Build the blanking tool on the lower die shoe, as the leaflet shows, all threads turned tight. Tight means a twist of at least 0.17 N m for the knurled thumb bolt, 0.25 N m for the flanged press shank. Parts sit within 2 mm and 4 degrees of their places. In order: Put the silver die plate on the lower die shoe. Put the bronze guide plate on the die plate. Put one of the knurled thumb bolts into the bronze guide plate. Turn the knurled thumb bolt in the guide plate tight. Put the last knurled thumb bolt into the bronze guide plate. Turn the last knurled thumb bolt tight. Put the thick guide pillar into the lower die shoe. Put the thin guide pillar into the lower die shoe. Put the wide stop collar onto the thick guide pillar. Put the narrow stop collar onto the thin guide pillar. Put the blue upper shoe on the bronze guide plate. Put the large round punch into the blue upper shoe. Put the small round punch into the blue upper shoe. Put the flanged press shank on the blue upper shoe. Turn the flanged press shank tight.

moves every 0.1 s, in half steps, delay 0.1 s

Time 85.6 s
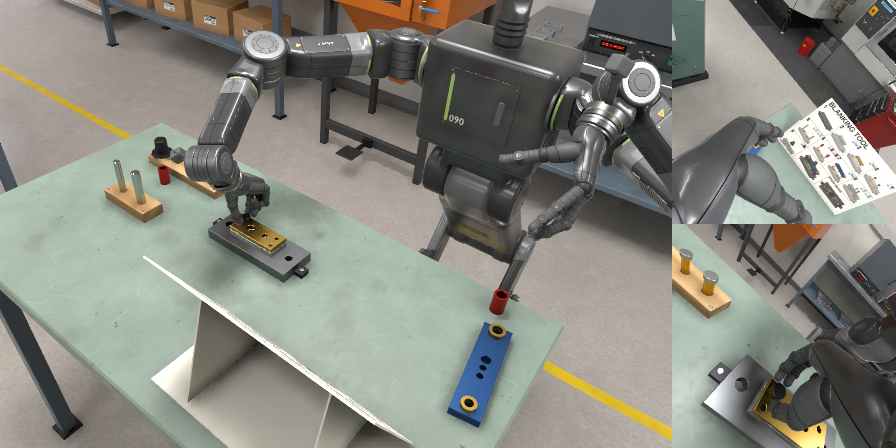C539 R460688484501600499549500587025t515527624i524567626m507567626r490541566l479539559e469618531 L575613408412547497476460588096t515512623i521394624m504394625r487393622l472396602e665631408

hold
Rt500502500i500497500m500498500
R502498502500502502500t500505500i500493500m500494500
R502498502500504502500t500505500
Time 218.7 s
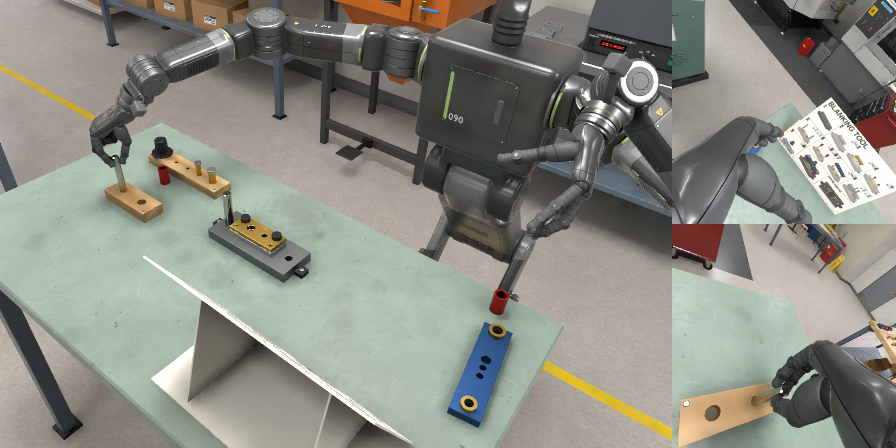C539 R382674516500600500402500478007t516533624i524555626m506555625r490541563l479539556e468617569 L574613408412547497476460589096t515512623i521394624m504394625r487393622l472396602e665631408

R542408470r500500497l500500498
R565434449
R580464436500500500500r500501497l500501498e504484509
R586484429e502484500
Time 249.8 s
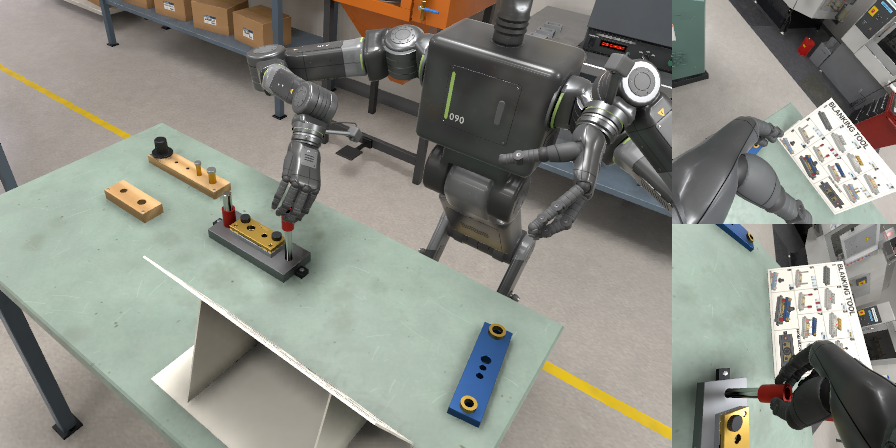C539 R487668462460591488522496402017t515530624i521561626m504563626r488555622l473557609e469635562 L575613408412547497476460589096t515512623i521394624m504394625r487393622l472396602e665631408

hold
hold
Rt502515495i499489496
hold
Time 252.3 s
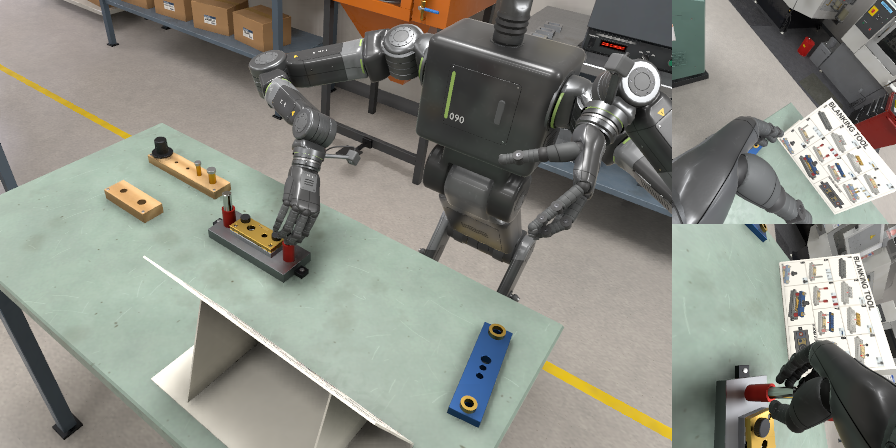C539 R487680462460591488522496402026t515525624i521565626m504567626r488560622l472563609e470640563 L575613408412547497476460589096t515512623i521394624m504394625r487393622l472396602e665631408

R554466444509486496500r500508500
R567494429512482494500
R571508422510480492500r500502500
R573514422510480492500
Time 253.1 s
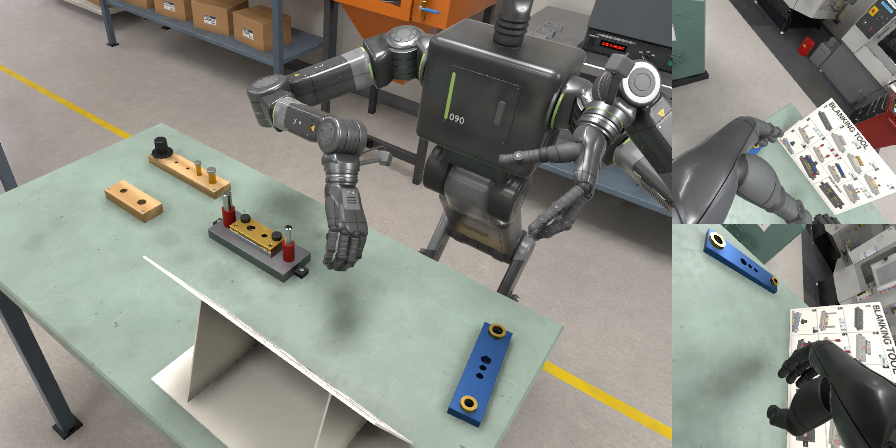C539 R512674435471595492544505410038t515520624i521574626m504573625r488574622l472576609e474640525 L575613408412547497476460588096t515512623i521394624m504394625r487393622l472396602e665631408

R577514431506480491500
R580516436506478491500e551500421
R581516440506478491500
R584516445507476489500
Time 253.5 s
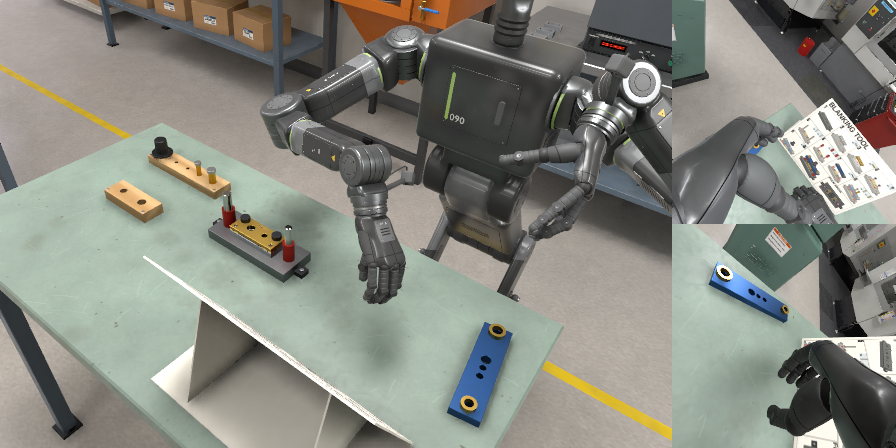C539 R527677422477597494555507417038t515520624i521574626m504573625r488574622l472576609e484642507 L575613408412547497476460588096t515512623i521394624m504394625r487393622l472396602e665631408

R587518450507476489500
R591518453507476489500
R594518456505476489500
R593518460505476489500e574494445
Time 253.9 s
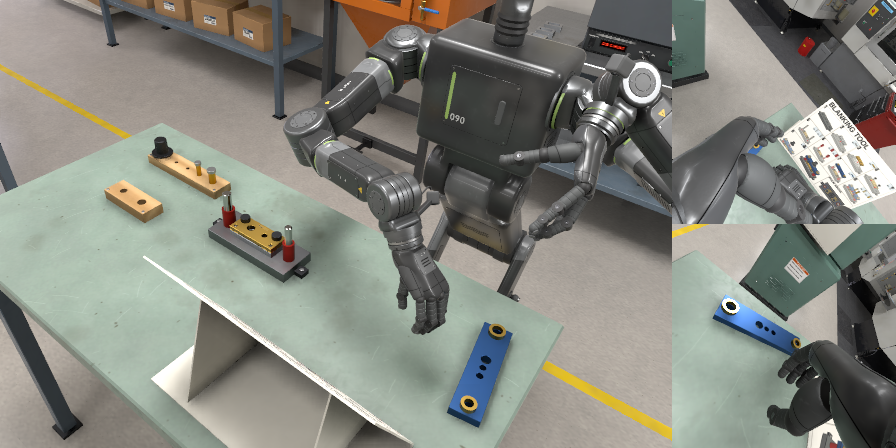C539 R548682408487599497571507430038t515520624i521574626m504573625r488574622l472576609e498643492 L575613408412547497476460588096t515512623i521394624m504394625r487393622l472396602e665631408

R595518462505474489500e576474445
R593518461503474488500e582466447
R586520462503476488500e593470451
R559526474502486492500e573484469
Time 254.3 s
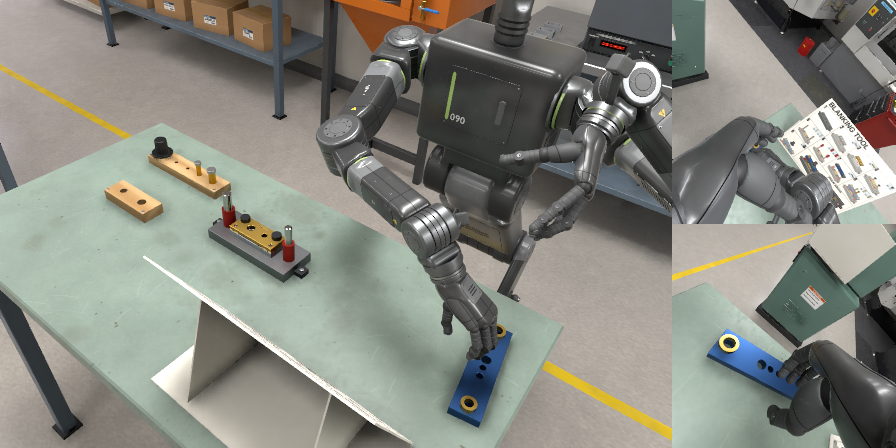C539 R566686400494600499582504443038t515520624i521574626m504573625r488574622l472576609e515639480 L575613408412547497476460588096t515512623i521394624m504394625r487393622l472396602e665631408

R531528489499492496500e547502484
R507520497e519508496
hold
hold
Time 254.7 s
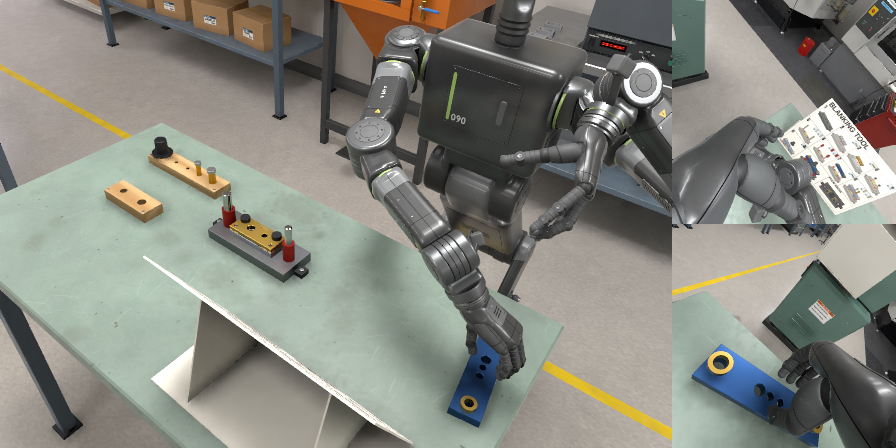C539 R578692395499600500588501452038t515520624i521574626m504573625r488574622l472576609e526638476 L575613408412547497476460588096t515512623i521394624m504394625r487393622l472396602e665631408

hold
hold
hold
R501496504
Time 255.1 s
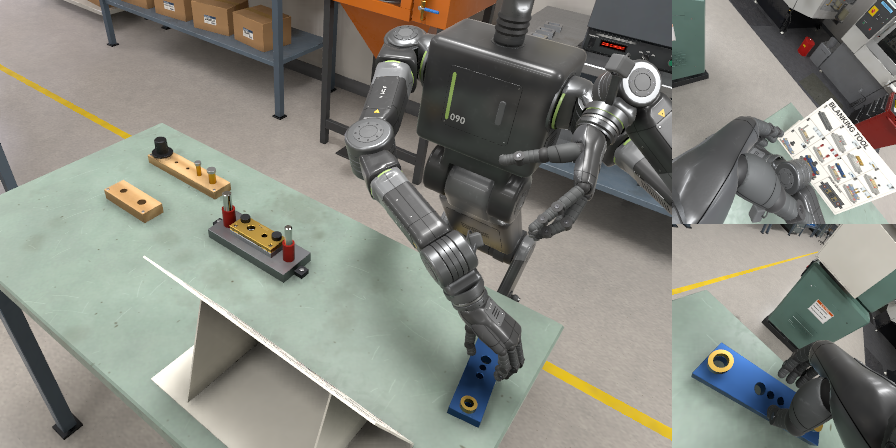C539 R577693395499600500588500452038t515520624i521574626m504573625r488574622l472576609e526638476 L575613408412547497476460588096t515512623i521394624m504394625r487393622l472396602e665631408

hold
hold
R499498504
hold
hold
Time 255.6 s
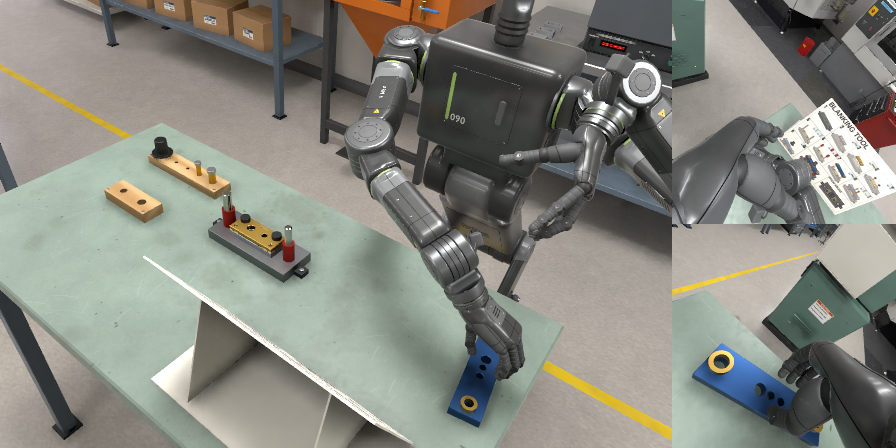C539 R578693395499600500588500452038t515520624i521574626m504573625r488574622l472576609e526638476 L575613408412547497476460588096t515512623i521394624m504394625r487393622l472396602e665631408

Rt500495500i500505500m500506500r500505500l500506500
Rt500489500i500511500m500511500r500511500l500511500
Rt500485500i500514500m500514500r500514500l501512500
Rm500510500
hold
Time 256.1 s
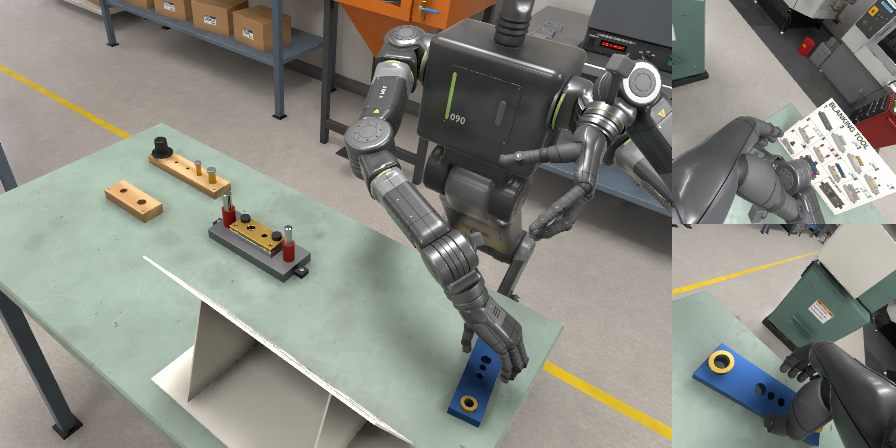C539 R578693395499600500588500452058t515511624i521584626m504583625r488584622l472586609e526638476 L575613408412547497476460588096t515512623i521394624m504394625r487393622l472396602e665631408

Rr500502500
Rl500501500
hold
R499502504l499502500
R499512504500500498500
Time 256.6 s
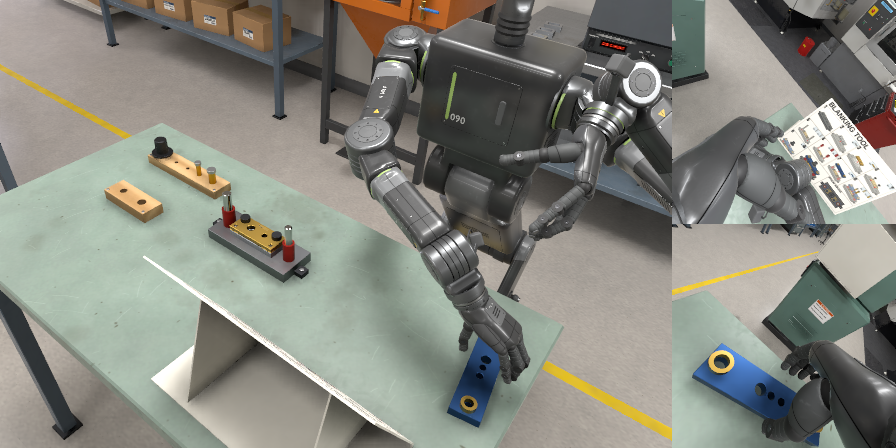C539 R578693395499600500588500452069t515504624i521588626m504588625r488589622l473590609e526638476 L575613408412547497476460588096t515512623i521394624m504394625r487393622l472396602e665631408

R499524506l500501500
R501532506
R501532504
R499524504
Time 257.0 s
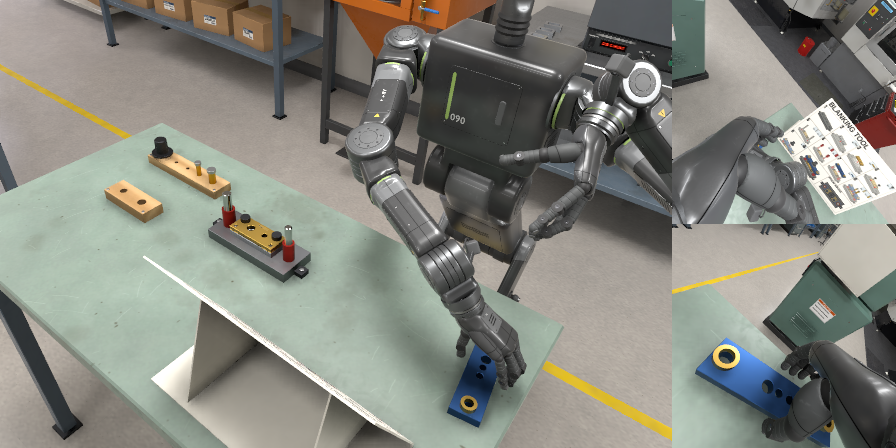C539 R578699396500600500588500452069t515504624i521588626m504588625r488589622l473591609e526641477 L575613408412547497476460588096t515512623i521394624m504394625r487393622l472396602e665631408

R500512502500500500500
R500504502
hold
hold
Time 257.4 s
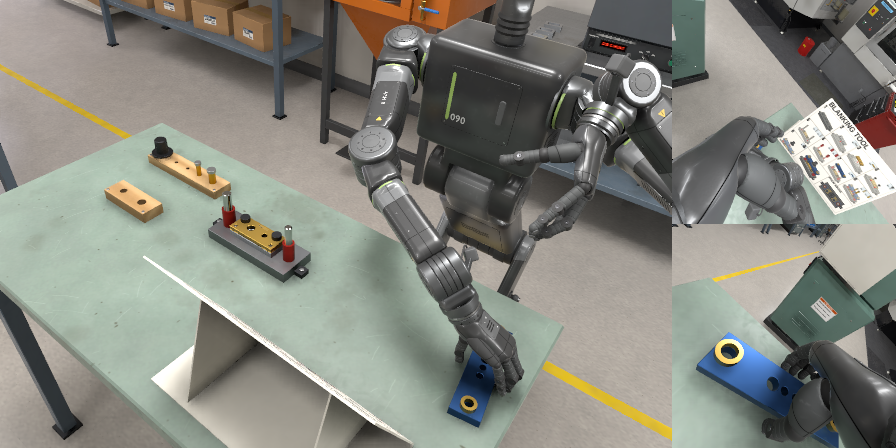C539 R578701396500600500588500452069t515504624i521588626m504588625r488589622l473591609e528643477 L575613408412547497476460588096t515512623i521394624m504394625r487393622l472396602e665631408

Rt500504500i500499500m500497500r500498500l500496501
Rt500506500i500497500m500495500r500495500l500494501
Rt500506500m500495500
Rt500505500i500497500m500495500r500495500l500496500
Rt500505500i500496500m500495500r500495500l500497500
Rt500504500m500495500r500495500l500497500
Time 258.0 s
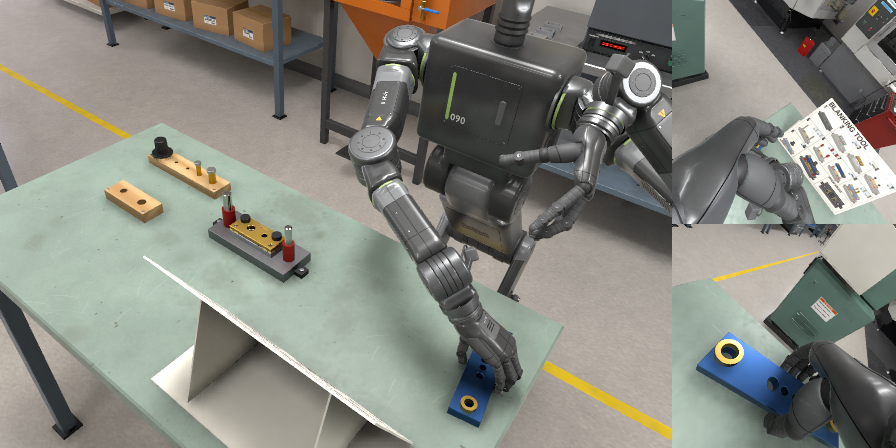C539 R578701396500600500588500452059t515511624i521585626m504583625r488584622l473585610e528643477 L575613408412547497476460588096t515512623i521394624m504394625r487393622l472396602e665631408

Rt500504500i500496500m500499500r500495500l500497500
R499498504t500499500i500496500r500500499l500497500
Ri500496500r500501500l500497500
Rt500506500i500497500m500498500r500499500
Rt501521497i500490499m500494499r500498500l500498500
Rt503534492i500483497m500490498r500496500
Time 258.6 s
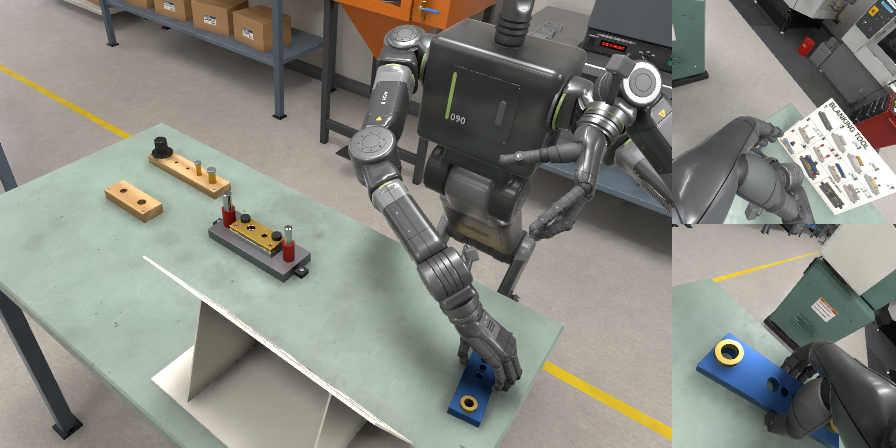C539 R578701396500600500588500452053t515513624i521581626m504581626r488581622l473579610e528643477 L575613408412547497476460588096t515512623i521394624m504394625r487393622l472396602e665631408

R499494504t503537490i500480496m501488497r500495499
R499472504t503537490i500478496m501486497r500494499l500499500
R497444503l500498500
R490412508500496500500
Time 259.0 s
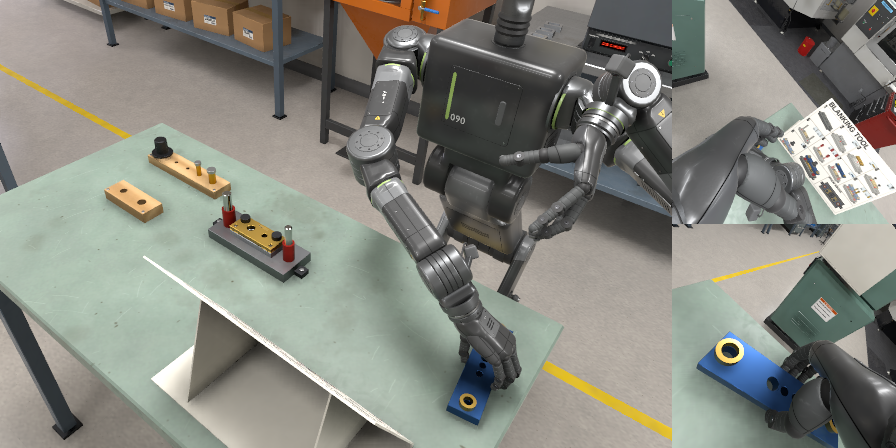C539 R577699396500600500588500452050t516515624i521580626m504580625r487580621l473577610e527642477 L575613407412547497476460588096t515512623i521394624m504394625r487393622l472396602e665631408

R478394514500492500500t502537489m500488497e466444498
R460396522500486500500e457434501
R442410532500480500500e448444511
R423436540500474500500e445458518
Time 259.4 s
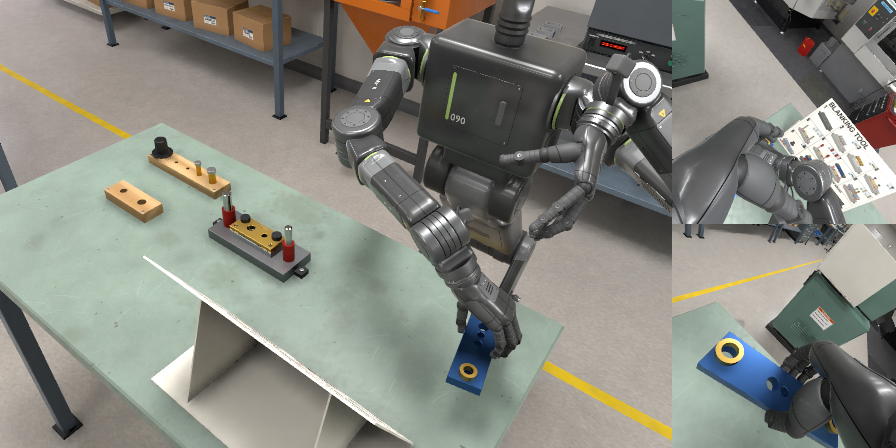C539 R571679399500600500591501459050t516515624i521580626m504580625r487580621l473576610e519632477 L575613408412547497476460589096t515512623i521394624m504394625r487393622l472396602e665631408

R412452544500470500500e446468523
R405472548500466500500e449482525
R405482548500466498500e455494525
R405488550500466498500e460498524
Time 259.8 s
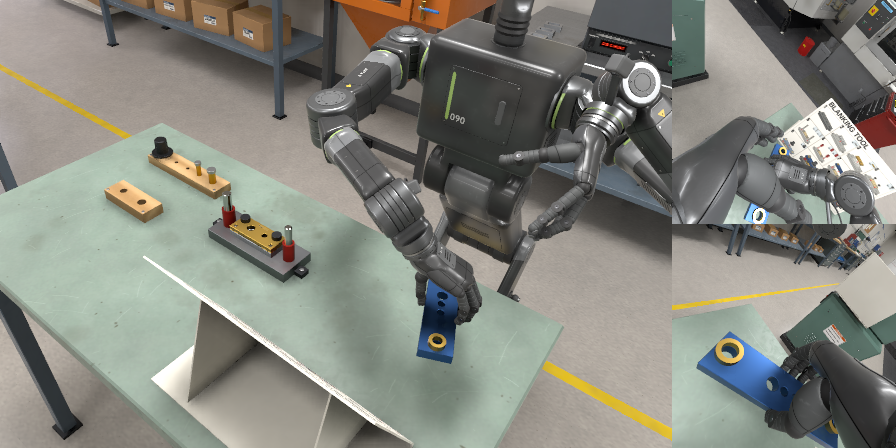C539 R555672407499600500597500477050t516515625i521580626m504580625r487580621l473576610e507625482 L575613408412547497476460588096t515512623i521394624m504394625r487393622l472396602e665631408

R403488550500466500500e464498525
R404490552500466500500e466496525
R406490555502466500500e470494524
R407490557502466500500e472496524
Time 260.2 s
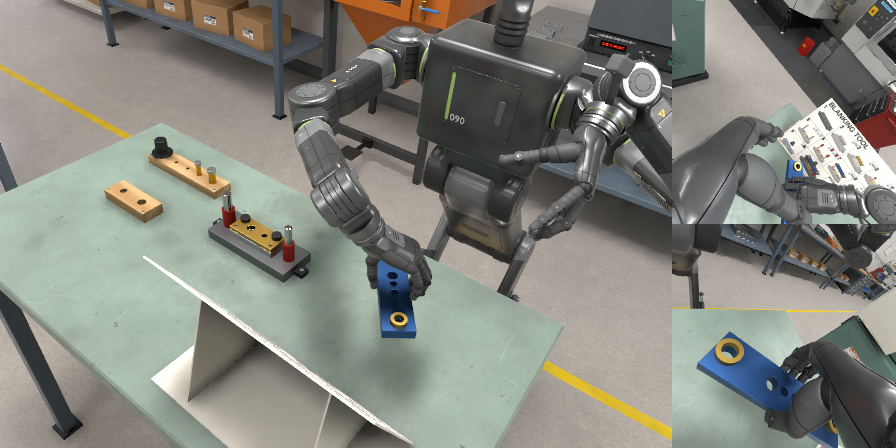C539 R533670418500600500600500504050t516515625i521580626m504580625r487580621l473576610e497625488 L575613408412547497476460588096t515512623i521394624m504394625r487393622l472396602e665631408

R408490561500466500500e467494527
R413492567500468500500e464496533
R416490571502468500500e465498537
R418490574502468500500e465494539
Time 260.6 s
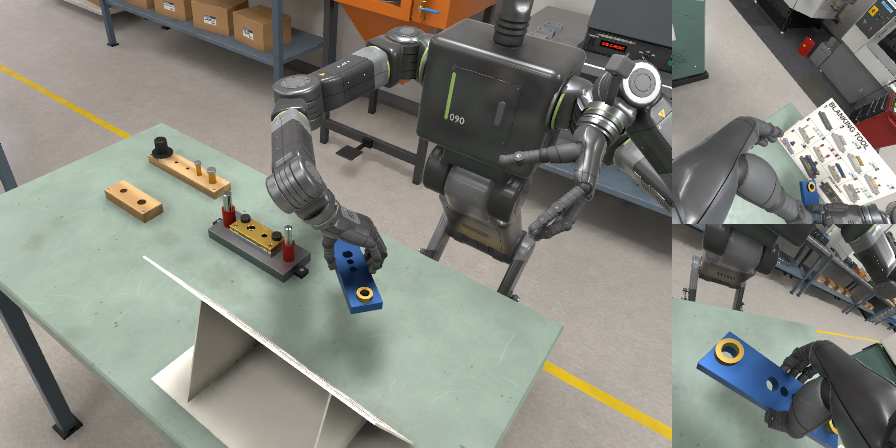C539 R514669431500600500596500528050t516515625i521580626m504580625r487580621l473576610e490625495 L575613408412547497476460588096t515512623i521394624m504394625r487393622l472396602e665631408

R419492576500470500500e461494545
R423490577500470500500e463490547
R423490579502470500500e466476552
R425492579502470500500e468458552
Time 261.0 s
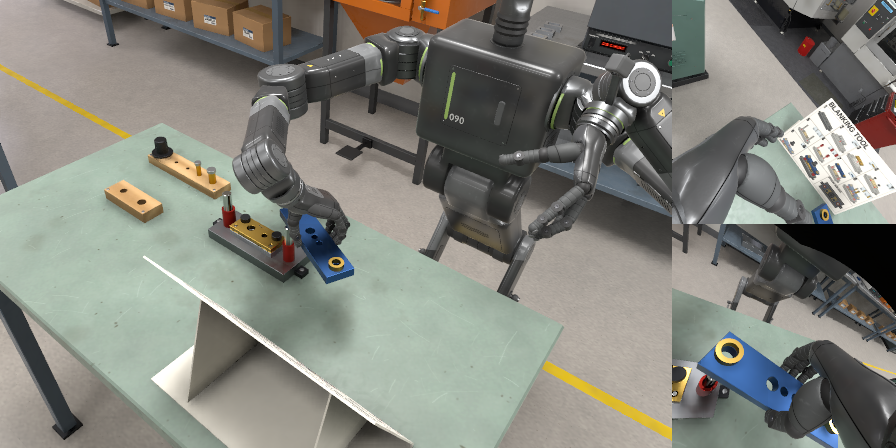C539 R499668444500600499589500546050t516515625i521580626m504580625r487580621l473576610e481623505 L575613408412547497476460588096t515512623i521394624m504394625r487393622l472396602e665631408

R423490579500470500500t501537489r501495500e470446553
R423490579500470500500e474444550
R423490579502470500500e481452547 Le498502498
R425490577502470500500e483466547
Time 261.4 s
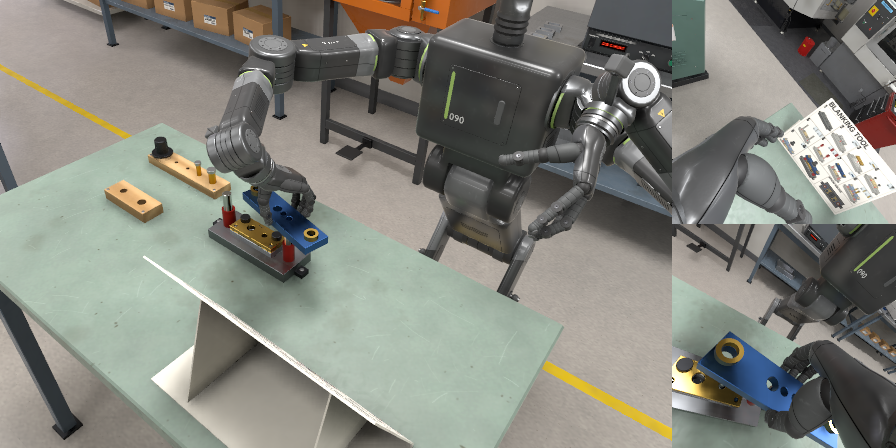C539 R481668463500600499574500567050t516515625i521580626m504580625r488580622l473576610e475614517 L575613408412547497476460589096t515512623i521394624m504394625r487393622l472396602e666631408

R430494574500472500500e484476546
R451508553500482500500e490484526
R473520529502490500500e497496512
R492514510
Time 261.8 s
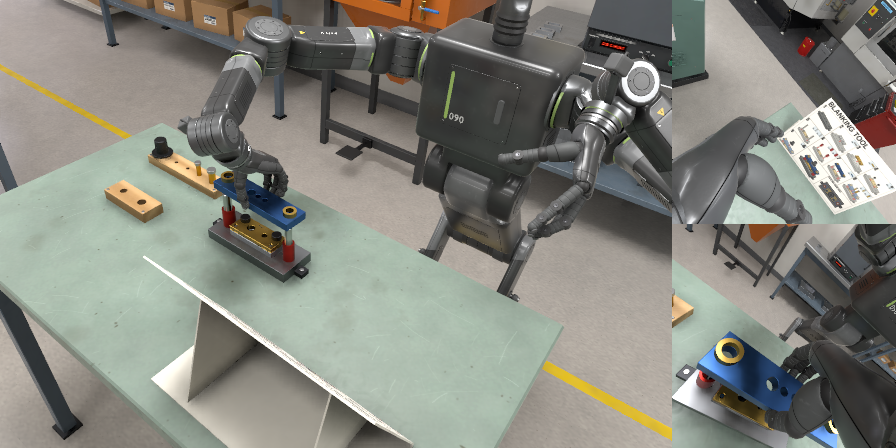C539 R468669476501600500562500578050t516515625i521580626m504580625r488580622l473576610e471608526 L575613408412547497476460589096t515512623i521394624m504394625r487393622l472396602e666631408

hold
hold
hold
hold
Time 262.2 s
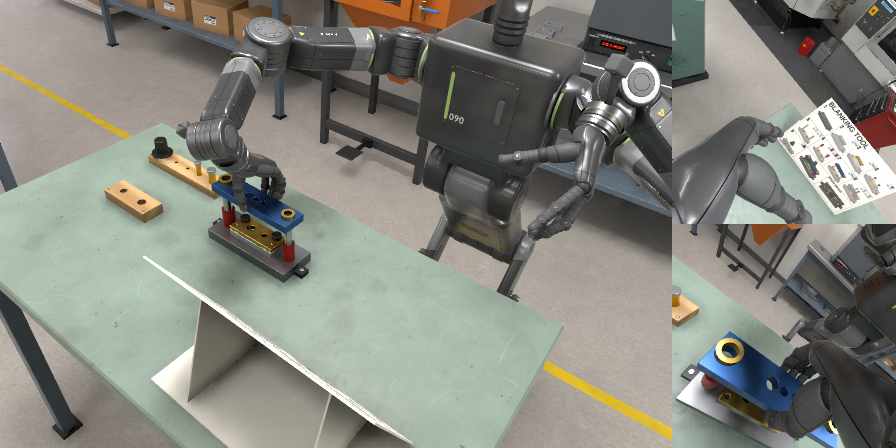C539 R468671476500600500561500579050t516515625i521580626m504580625r488580622l473576610e471609526 L575613408412547497476460588096t515512623i521394624m504394625r487393622l472396602e666631408

hold
R500496500498498500500
R500498498
R500502498498498500500
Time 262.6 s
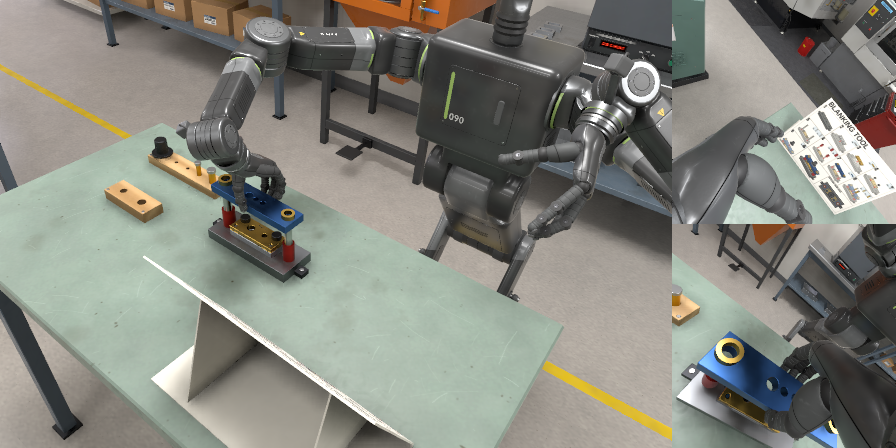C539 R467671476500600500561500579050t516515625i521580626m504580625r488580622l473576610e471609526 L575613408412547497476460589096t515512623i521394624m504394625r487393622l472396602e666631408

R502504498
R502506500
R502506502
R502506502t500537489i499479496
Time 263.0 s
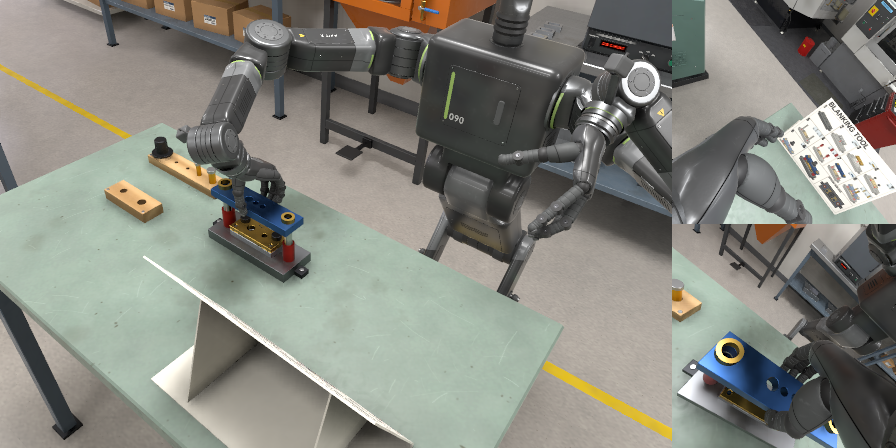C539 R467673475500600499560500580050t516515625i521580626m504580625r488580622l473576610e471610526 L575613408412547497476460588096t515512623i521394624m504394625r487393622l472396602e666631408

R502506502
R502506502
R502506502
R502506500
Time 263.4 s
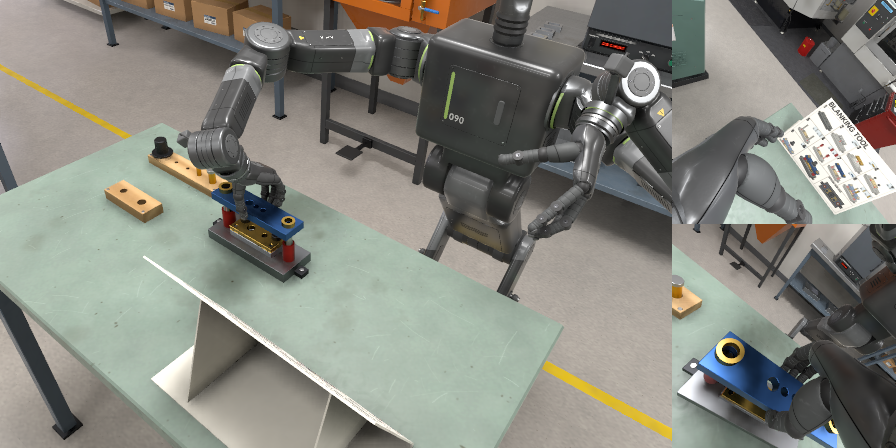C539 R467675476500600499560500580050t515515624i521580626m504580626r488580622l473576610e471611526 L575613408412547497476460589096t515512623i521394624m504394625r487393622l472396602e666631408

R502506500
R502504500
R502504502
R502506502
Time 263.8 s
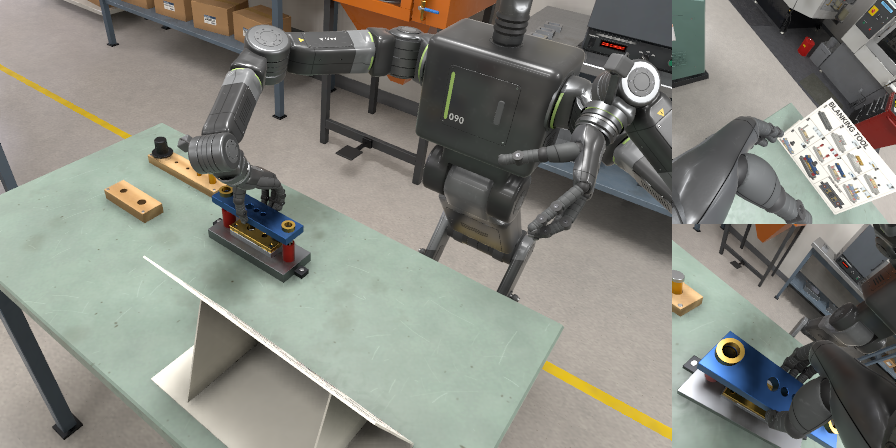C539 R467678475500600499560500580050t515515624i521580626m504580626r488580622l473576610e471612525 L575613408412547497476460589096t515512623i521394624m504394625r487393622l472396602e666631408

R502506502
R502506500
R502506500
R502506502
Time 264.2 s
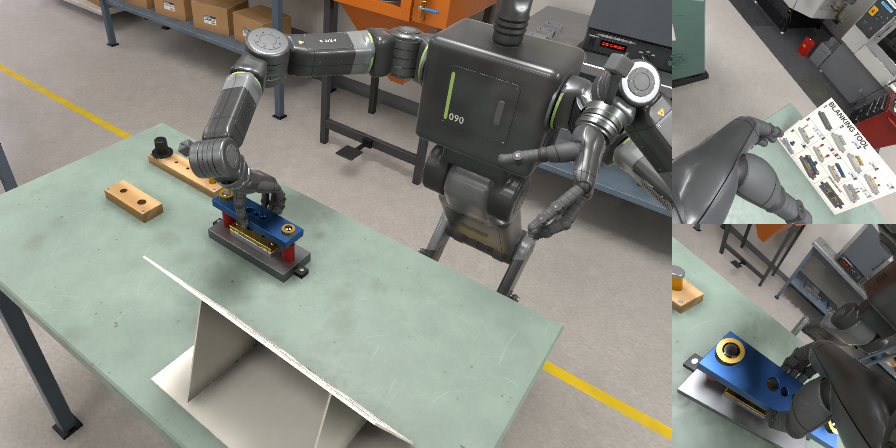C539 R467681475500600499560500580050t515515624i521580626m504580626r488580622l473576610e471614525 L575613408412547497476460589096t515512623i521394624m504394625r487393622l472396602e666631408

R502504502
R502506502e501498494
R502506500
R502504500
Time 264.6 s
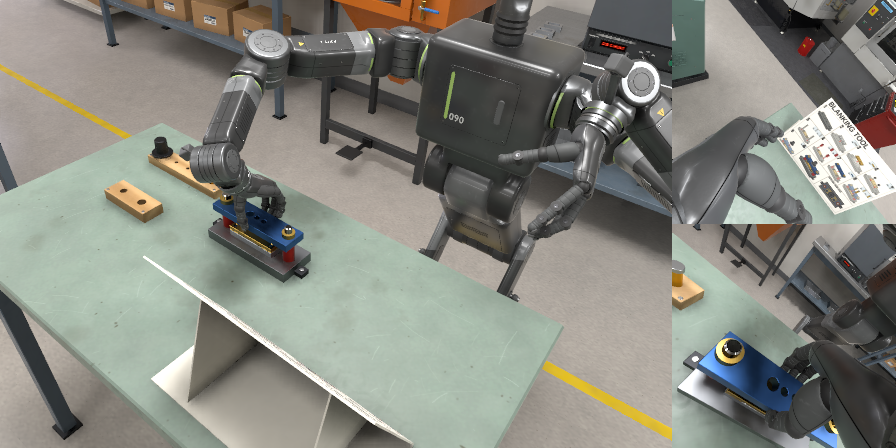C539 R467683476500600499560500580050t515515624i521580626m504580626r488580622l473576610e471615525 L575613408412547497476460589096t515512623i521394624m504394625r487393622l472396602e666631408

R502504502
R502502502
hold
hold
R502504502t500525495i500486498m501492499r500496499
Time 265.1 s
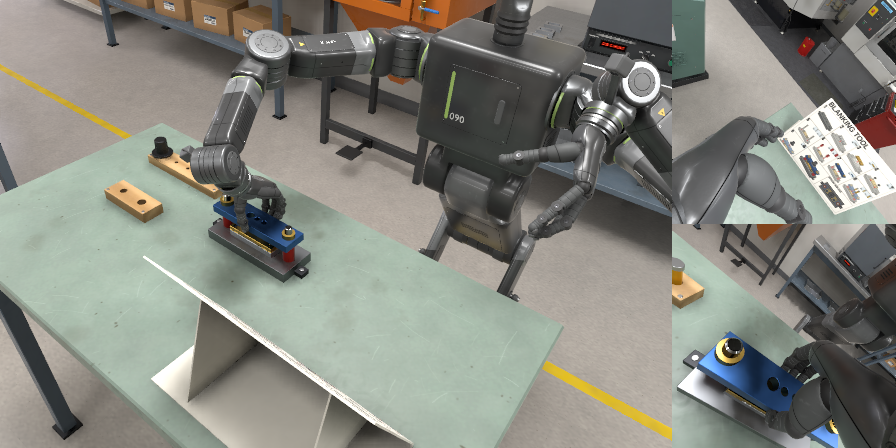C539 R467684475500600499560501580050t515515624i521580626m504580625r488580622l473576610e472615524 L575613408412547497476460589096t515512623i521394624m504394625r487393622l472396602e666631408

R502502502t500506500i500497500m500498500r500499500
R500500502t500499500i500501500m500501500r500501500l500501500
R500494502t500499500i500502500m500502500r500502500l500502500
R500476502t500499500i500502500m500502500r500502500l500503500
R499456504500502502500t500498500i500502500m500502500r500503500l500503500
R497446512499510506500t500492500i500506500m500506500r500506500l500507500
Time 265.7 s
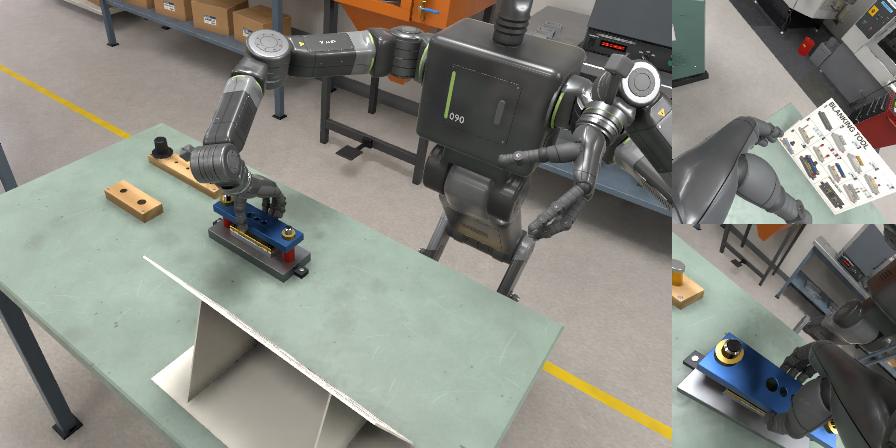C539 R467683475500600499560500580055t515512625i521582626m504582626r488582622l473577610e471614524 L575613408412547497476460588096t515512623i521394624m504394625r487393622l472396602e666631408

R493450523496518509500i500508500m500508500r500508500l500509500
R487470532493526511500i500504500m500504500r500505500e488478555
R482490535491532512500t500499500r500501500l501503500e487484557
R481502537489534512500l500503499
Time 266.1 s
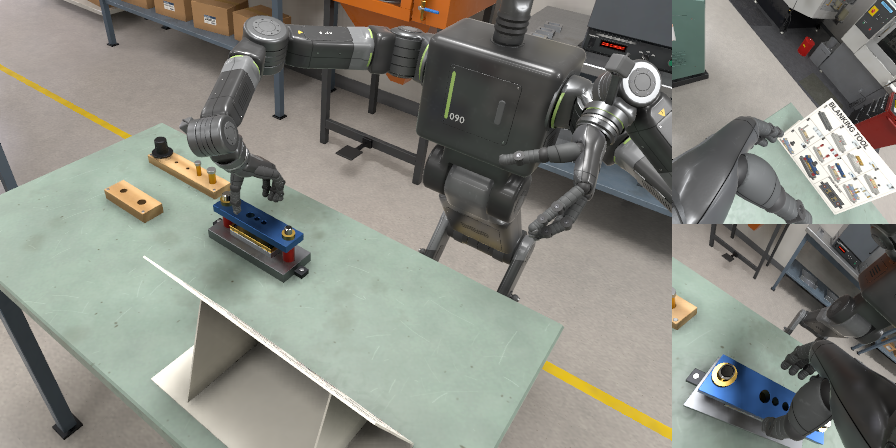C539 R466673479494600496569507572069t515505625i521589626m504589626r488589622l472587610e469609532 L575613408412547497476460589096t515512623i521394624m504394625r487393622l472396602e666631408

R482502535489532512500i500499500
R482502535487532511500
R484502535487532511500
R483502537487532511500
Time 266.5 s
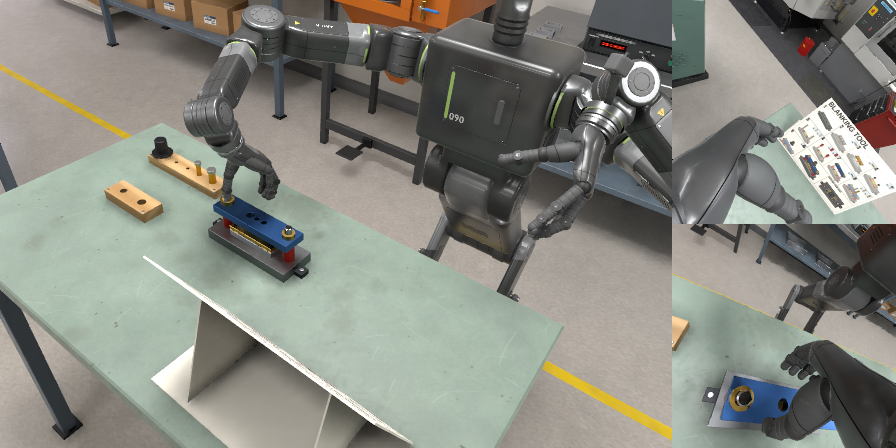C539 R461674486484598491583519552068t515505625i521588626m504588626r488589622l473587610e467608546 L575613408412547497476460589096t515512623i521394624m504394625r487393622l472396602e666631408

R484500535485532511500
R484500535483532511500
R484502535484532509500
R482504535484532509500
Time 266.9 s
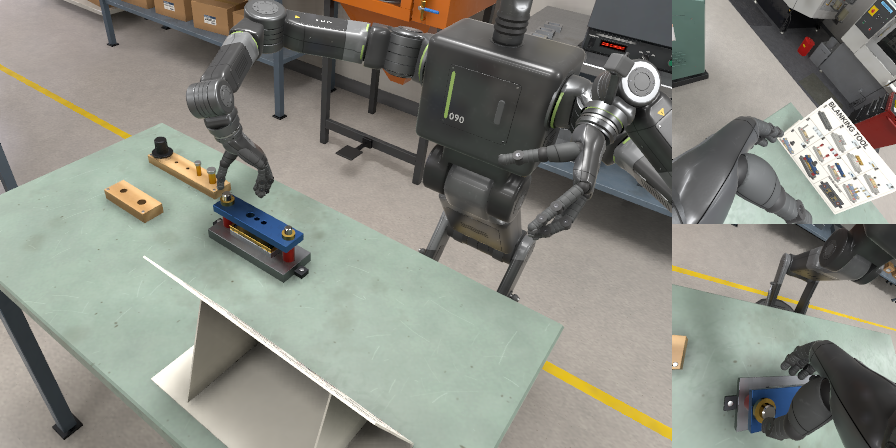C539 R457674492474596487590529532068t515505625i521588626m504588626r488589622l473587610e467610561 L575613408412547497476460589096t515512623i521394624m504394625r487393622l472396602e666631408

R482504535482530508500
R482502535482530506500
R481502537483532502500
R481502537484532498500
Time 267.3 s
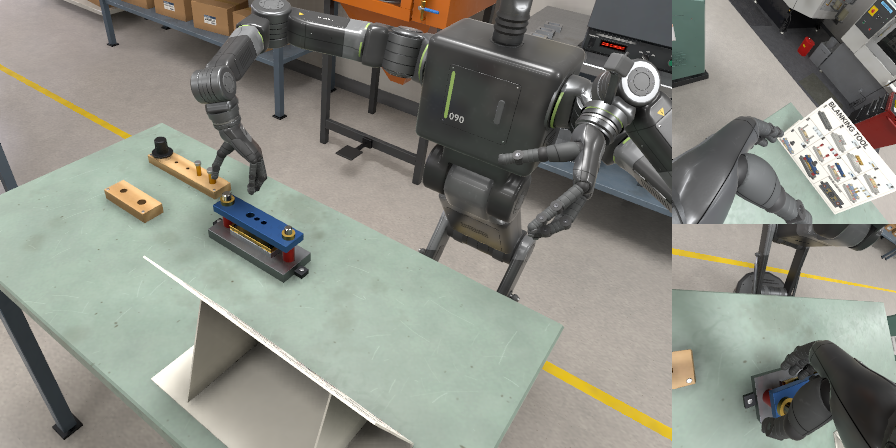C539 R452675500464591482593537503068t515505625i521588626m504588626r488589622l473587610e470613576 L575613408412547497476460589096t515512623i521394624m504394625r487393622l472396602e666631408

R479502536482532496500
R479502536483532494500
R479502536485532493500
R478502536486532491500
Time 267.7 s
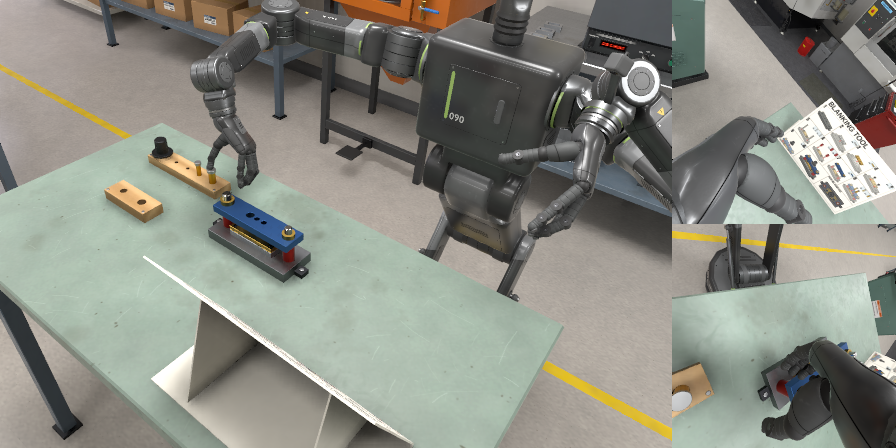C539 R448676508461590479591534476068t515505625i521588626m504588626r488589622l473587610e475616589 L575613408412547497476460589096t515512623i521394624m504394625r487393622l472396602e666631408

R478502534486532491500
R478502534486532489500
R478502534488532489500
R478502536488532489500
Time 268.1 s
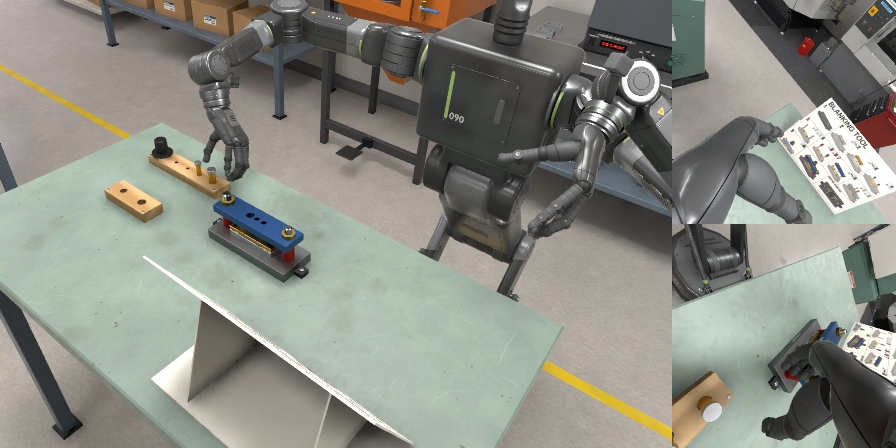C539 R443677516463590479584524452068t515505625i521588626m504588626r488589622l473587610e480619598 L575613408412547497476460589096t515512623i521394624m504394625r487393622l472396602e666631408

R478502536488532489500
R478502536488532489500e524514528
R480502534488532489500e525514526
R480502534488534489500e525516526
